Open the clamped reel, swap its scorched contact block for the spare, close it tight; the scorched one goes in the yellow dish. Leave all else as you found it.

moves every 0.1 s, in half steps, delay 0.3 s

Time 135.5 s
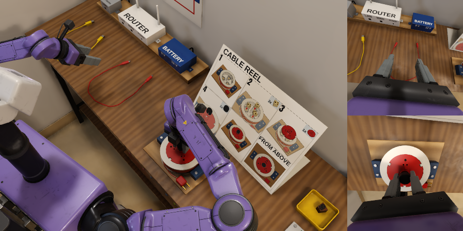C557 R495756385500600500572500430029e524696306 L420727465555572542561500421059e308708435

R501498498500648500500
R501498498500646500500
R501498498498636499500
R501498498500620500500
R501498498500582500500
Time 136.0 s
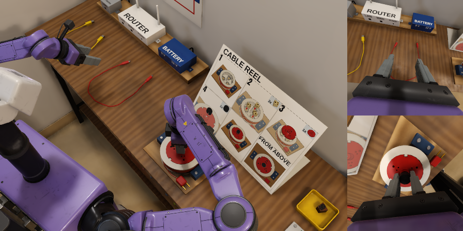C557 R495756385500600500477500403029e525699306 L420727465555572542561500421059e308708435

hold
hold
R501498498500506500500
hold
hold
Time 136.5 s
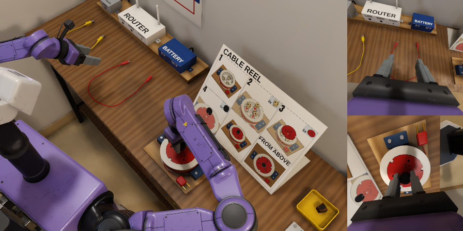C557 R495756385500600501417500444029e525700306 L420727465555572542561500421059e308708435

hold
R501498498500496500510
R501500498498486499500
R501500498498458499500
R498502499498426499500
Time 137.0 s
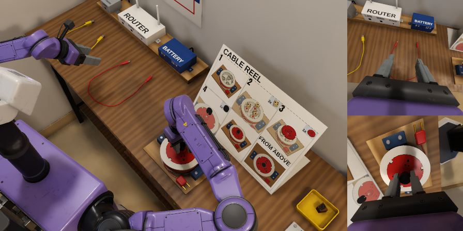C557 R495756385500600501415500447029e525701306 L420727465555572542561500421059e308708435

R499500502500392500500e499496502
R497500500500370500500
R500500500500358500500
R500500500500354500500
R500500500500352500500
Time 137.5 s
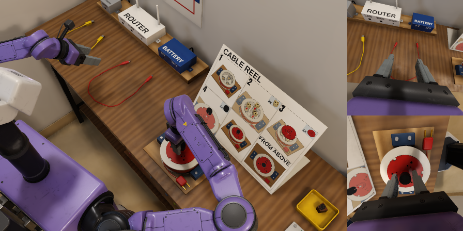C557 R495756385500600500438500422039e525700306 L420727465555572542561500421059e308708435

R500500500500352500500
R500498500500352500500
R501498498500352500500
R500498500500352500500
R500500500500352500500
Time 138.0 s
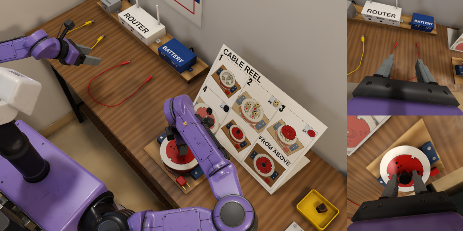C557 R495756385500600500534500406039e525697306 L420727465555572542561500421059e308708435

R500500500500352500500e499494502
R500500500500352500500
R500500500500352500500
R500500500500352500500
R500500500500352500500
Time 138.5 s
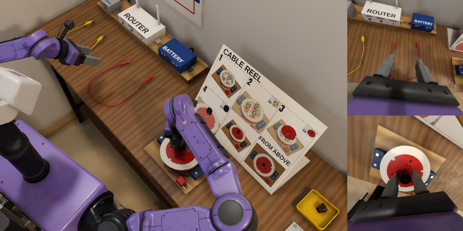C557 R495756385500600500598500482039e524695306 L420727465555572542561500421059e308708435

R500500500500350500500
R500500500500350500500
R500498500500352500500
R500500500500352500500
R500500500500352500500e497496500
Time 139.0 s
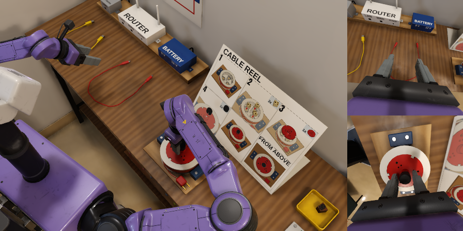C557 R495756385500600500565500576039e523693306 L420727465555572542561500421059e308707435

R500500500500352500500
R500500500500354500500
R500500500500366500500
R500500500500384500500
R500498500498420499500
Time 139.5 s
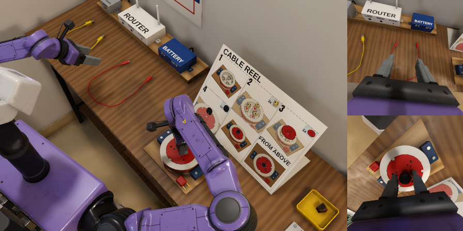C557 R495756385500600500467500595039e523691306 L420727465555572542561500421059e308708435

R501498498498456499461
R500500497500484500500
R500500497500506500500
R500500497500538500500
R498500499500574500500
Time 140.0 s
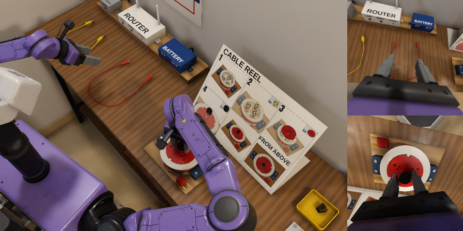C557 R495756385500600500412500548029e522690306 L420727465555572542561500421059e308708435

R500500500500608500500
R500500500500630500500
R500500500500642500500e507514498
R498500499500646500500
R498500499500648500500
